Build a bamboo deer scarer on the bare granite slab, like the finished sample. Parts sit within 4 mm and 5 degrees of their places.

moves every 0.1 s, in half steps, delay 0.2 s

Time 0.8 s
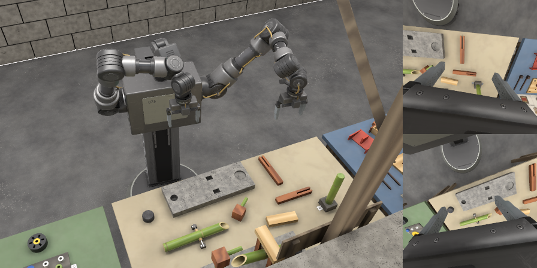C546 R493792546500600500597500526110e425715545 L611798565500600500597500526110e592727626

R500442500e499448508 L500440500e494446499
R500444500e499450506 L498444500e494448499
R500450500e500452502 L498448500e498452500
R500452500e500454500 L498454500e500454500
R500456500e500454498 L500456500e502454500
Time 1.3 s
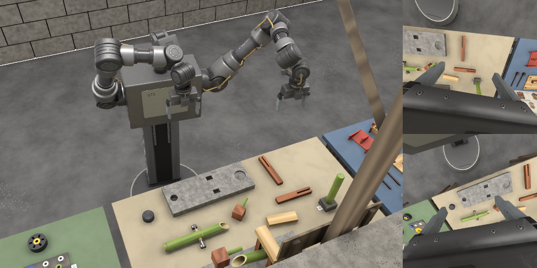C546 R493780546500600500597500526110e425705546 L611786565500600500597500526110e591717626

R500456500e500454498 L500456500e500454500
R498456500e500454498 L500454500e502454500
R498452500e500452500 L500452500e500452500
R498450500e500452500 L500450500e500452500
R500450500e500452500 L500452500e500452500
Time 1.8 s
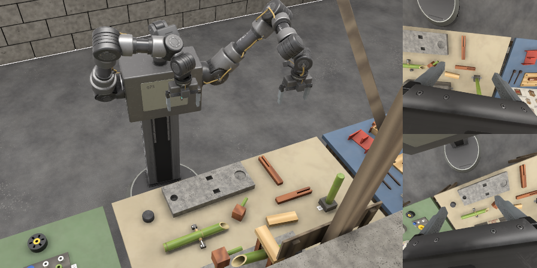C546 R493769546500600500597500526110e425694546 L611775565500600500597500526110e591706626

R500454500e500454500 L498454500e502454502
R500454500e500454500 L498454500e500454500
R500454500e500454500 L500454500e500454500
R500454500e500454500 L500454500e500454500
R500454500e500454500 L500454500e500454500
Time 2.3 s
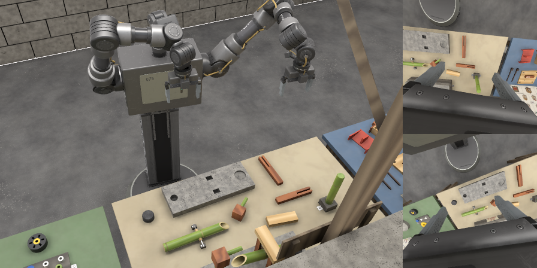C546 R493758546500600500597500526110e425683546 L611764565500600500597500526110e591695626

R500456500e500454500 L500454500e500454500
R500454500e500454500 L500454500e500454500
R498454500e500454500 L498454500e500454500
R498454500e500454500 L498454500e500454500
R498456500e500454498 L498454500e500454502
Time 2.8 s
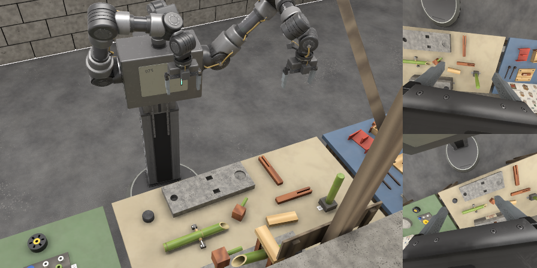C546 R493747546500600500597500526110e425672546 L611753565500600500597500526110e591684626

R500454500e500454498 L500454500e502454500
R500452500e500454500 L500452500e500454500
R500452500e500454500 L500452500e500454500
R500454500e500454500 L500454500e500454500
R500458500e502454498 L500458500e502456502
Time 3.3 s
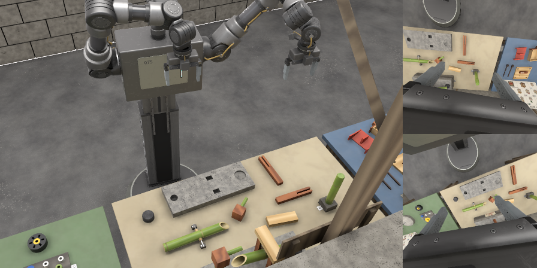C546 R493736546500600500597500526110e425661546 L611742565500600500597500526110e592673626

R500464500e501456494 L500462500e506458501
R498470500e501462492 L498470500e506464503
R498480500e501474494 L500480500e504476501
L500490500
R500496500
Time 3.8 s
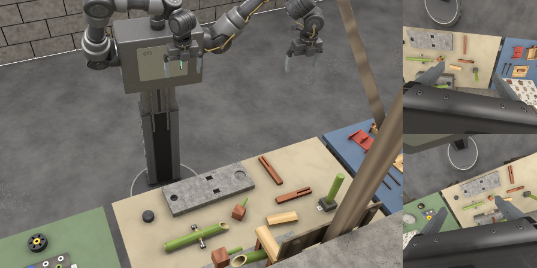C546 R493726546500600500597500526110e426649545 L611732565500600500597500526110e593661626

hold
hold
hold
hold
B500500496
B500500490
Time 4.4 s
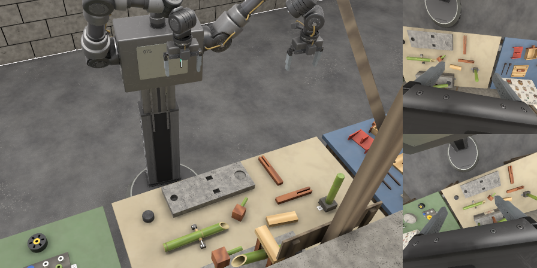C546 R493725546500600500597500526110e426649545 L611731565500600500597500526110e592661626

B500500481
B500500472
L495498497 B500500463
B500500456
R496500499 B500500449
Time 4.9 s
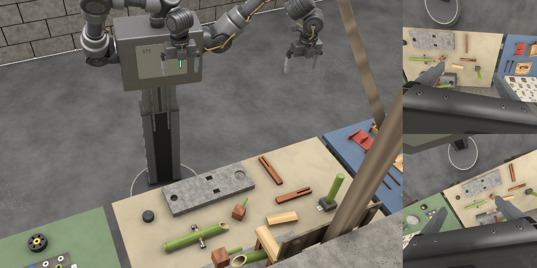C546 R490725545500600500598500521110e422649547 L609731559500600500598500521110e593661620

L498500498 B500500443
B500500436
B500500430
L498498498 B500500426
B500500421
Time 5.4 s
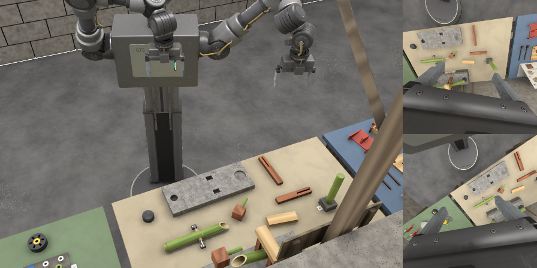C546 R475725541500600500600500503110e409649556 L594731531500600500600500502110e590661595

B500500418
R496498501 B500500415
B500500413
B500500413
B500500412
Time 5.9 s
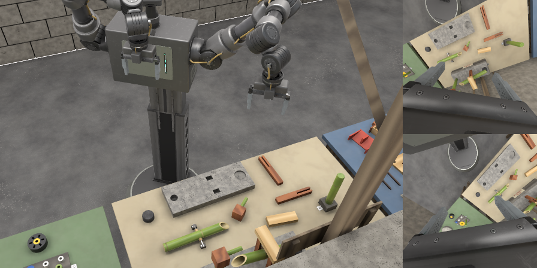C546 R452725541500600500597500474110e393649573 L564731498500600500597500474110e578661560

B500500413
B500500414
B500500418
B500500421
B500500424
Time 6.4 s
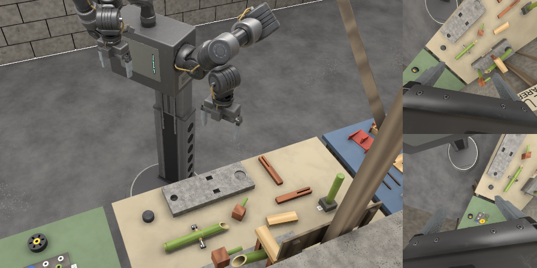C546 R429725547500600500584500446110e382649597 L521731472500600500584500446110e554661527

B500500428
B500500435
B500500442
R502500500 B500500448
B500500454
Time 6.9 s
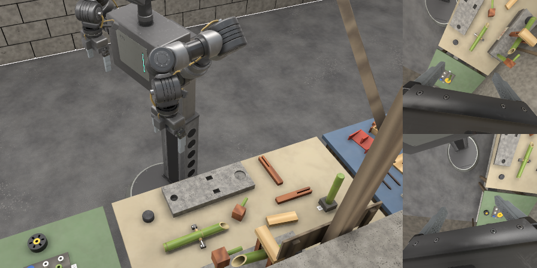C546 R411725559500600500567500426110e379649619 L481731462500600500567500426110e526661506

B500500463
L504500501 B500500470
R502500500 B500500479
B500500487
L504500499 B498500495
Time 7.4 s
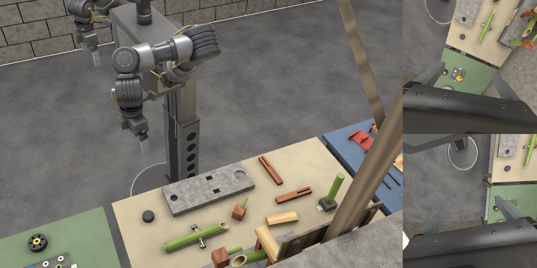C546 R402725568500600500555500416110e380649632 L456731461500600500554500416110e508661498

B489500500
B474500501
B458500501
B448500500
R518494514 B442500500
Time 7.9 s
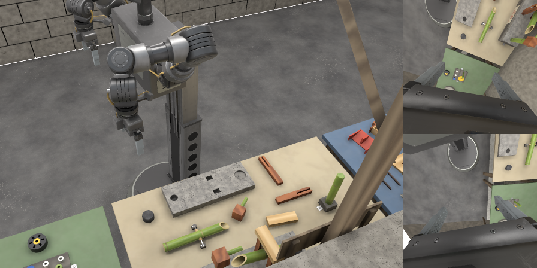C546 R403726570501600500553500415110e384649636 L455732462501600500552500415110e510661499

B445500500
B450500500
B464500500
B481500500
B495500504
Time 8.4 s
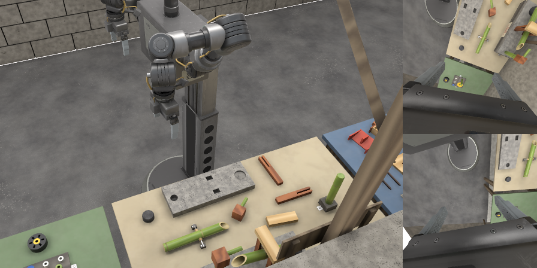C546 R430725587499600500553500415110e408649650 L482730480500600499553500415110e533661514

B500500515
R491502495 B501500531
L504498501 B500500546
R514496502 L517496504 B500500558
B499500567
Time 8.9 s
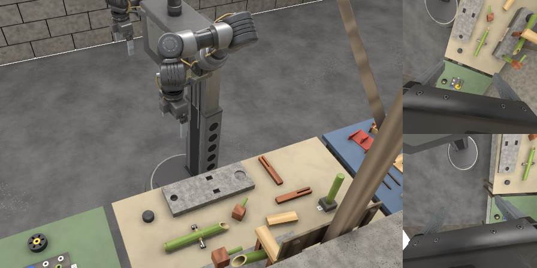C546 R433726586501600500556500417110e411649650 L489731480501600500556500417110e542661518

B500500573
B500500577
R494502499 L494500499 B500500577
B500500573
B500500565
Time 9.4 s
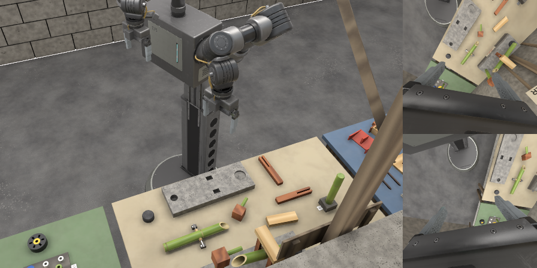C546 R450725573500600500574500433110e411649630 L530731484500600500574500433110e570661533

B500500555
L500500502 B500500543
R496500501 B500500528
L490500497 B500500513
R490500499 L488498498
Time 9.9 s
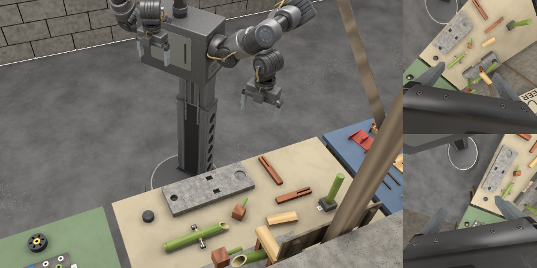C546 R466725565500600500587500451110e416649612 L563731496500600500587500451110e591661552

hold
hold
hold
hold
hold
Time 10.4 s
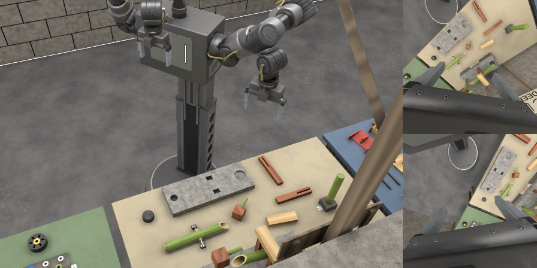C546 R466725564500600500588500453110e416649610 L564731497500600500588500453110e593661554

hold
R496500501
hold
hold
hold
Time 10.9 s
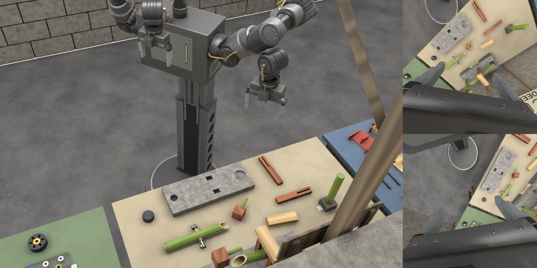C546 R466725564500600500588500453110e416649610 L565731497500600500588500452110e593661554

L518514502e509502507
L539532503e516504516
L567556505500502500500e527510522
L590572506500504500500e545526520
L606586508500508500500e562544514
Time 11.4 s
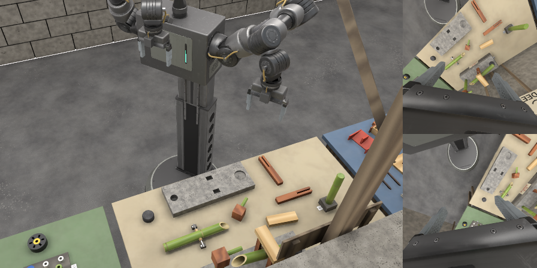C546 R466725565500600500588500453110e416649610 L569734497500600500588500452110e595662557

L614592507500510500460
L618596506500510500460
L618596506500510500460
L616596506500512498500
L616596506500512498470
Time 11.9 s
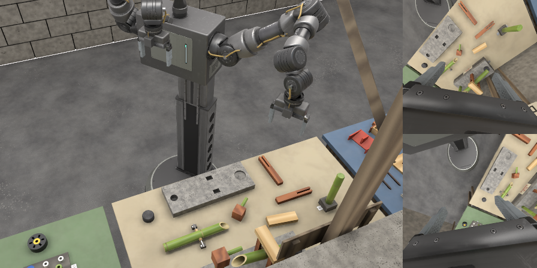C546 R466725565500600500588500453110e416649610 L595755499499600500585501447102e611675559

L618596508500510498500
L618596508500510498500
L620596506498510498500
L618596506498512498500
L618594506500510498500
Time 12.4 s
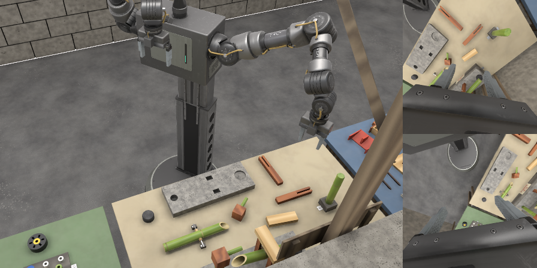C546 R466725565500600500588500453110e416649610 L622778501499600500579501439064e621689559

L616594506500510498500
L616598506500510498500
L610600505498510498500
L598602505500508498500
L581600503500506498500
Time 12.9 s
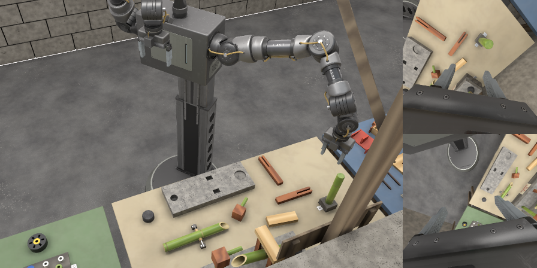C546 R466725565500600500588500453110e416649610 L647799502499600500574501433064e624702555

L555586503500504498500
L530564500
L512532500
hold
hold
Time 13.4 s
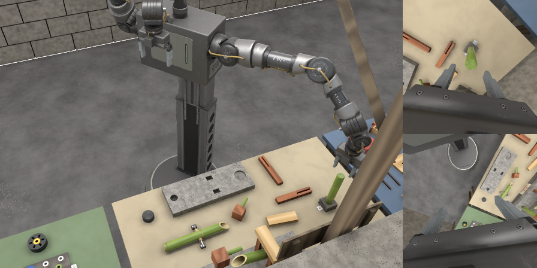C546 R466725564500600500588500453110e416649610 L664821503499600500571501429064e625723546

L500498500
hold
hold
L500522498
L498544498
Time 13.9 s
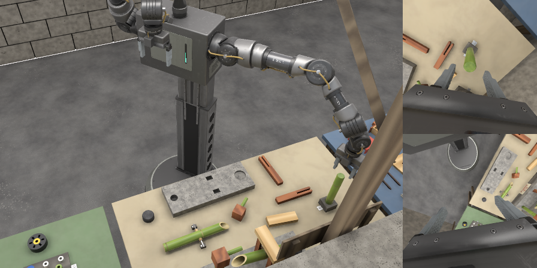C546 R466725565500600500588500453110e416649610 L664822503500600500571500430064e625723546

L498566498
L500570498
L500562498
L500548500498500498460
L500528500498500498460
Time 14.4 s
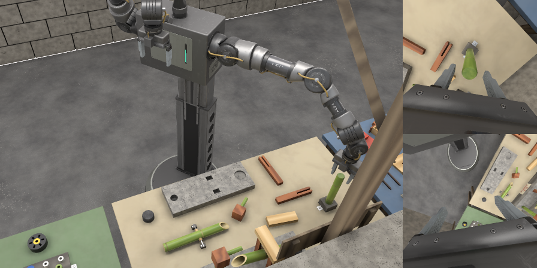C546 R466725565500600500588500453110e416649610 L664832503500600500571500430064e625733544

L500512502500502500460
hold
L498498500500500500470
hold
hold
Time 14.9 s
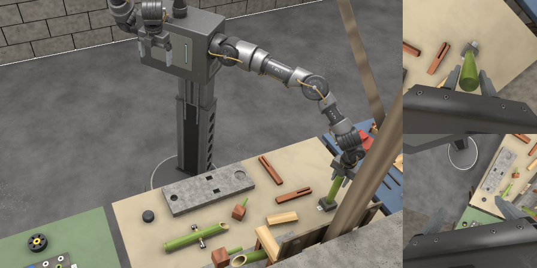C546 R466725565500600500588500453110e416649610 L664839503500600500571500429036e624740543

hold
hold
hold
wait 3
L498498500
hold
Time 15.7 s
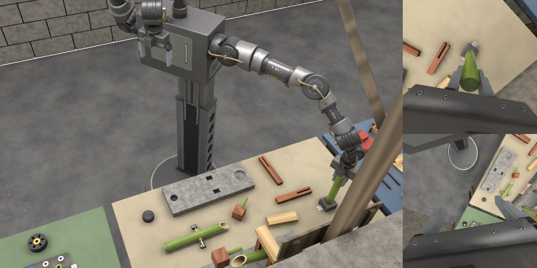C546 R466725564500600500588500453110e416649610 L664839503500600500571500429033e624738544

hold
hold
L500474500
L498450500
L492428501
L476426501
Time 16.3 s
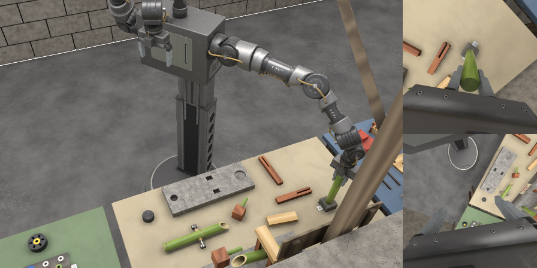C546 R466725564500600500588500453110e416649610 L664837502500600500571500429033e624737544

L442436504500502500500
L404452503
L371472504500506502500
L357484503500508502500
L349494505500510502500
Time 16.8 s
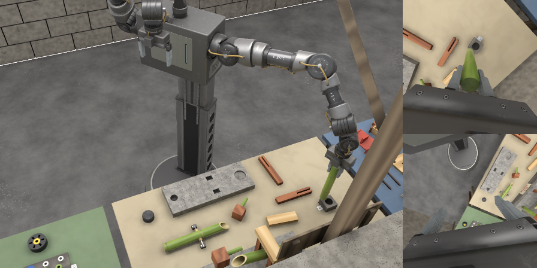C546 R466725565500600500588500453110e416649610 L652823503501600499570499429033e626718548

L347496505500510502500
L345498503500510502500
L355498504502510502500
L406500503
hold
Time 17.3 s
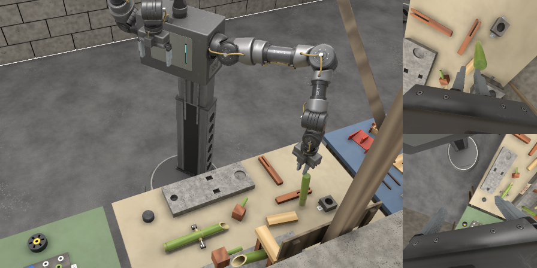C546 R466725565500600500588500453110e416649610 L616821503500600499564499424020e626711551

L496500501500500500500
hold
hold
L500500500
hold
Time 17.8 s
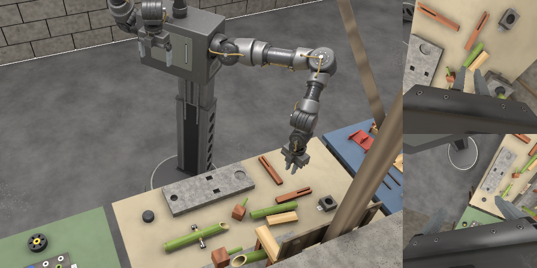C546 R466725565500600500588500453110e416649610 L608821504500600500563500422020e625714550

hold
L485516494500502500500
L468536484502504498500
L442564472505512493500
L426584460509520489500
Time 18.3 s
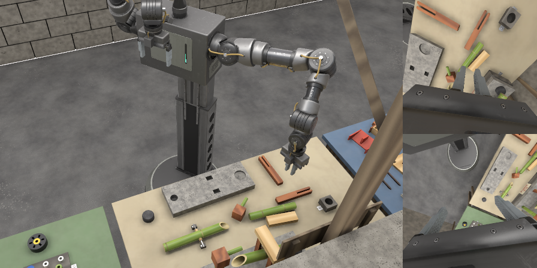C546 R466725565500600500588500453110e416649610 L606824503501600500562500421020e625718548

L413600455510526484500
L407608452510530483540e417680423
L403610453509532481540e393636414
L406608450507532481540e378594408
L419610457507530481537e378568418
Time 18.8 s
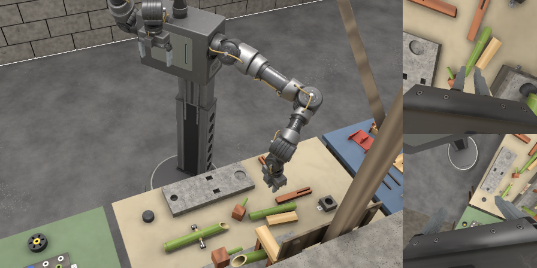C546 R466725564500600500588500453110e416649610 L589844494510599506547501412021e617751536

L439608464504526483500e386550431
L466590474502518488500e415538457
L488568486e449530481
L501538496
L502516502498500498500
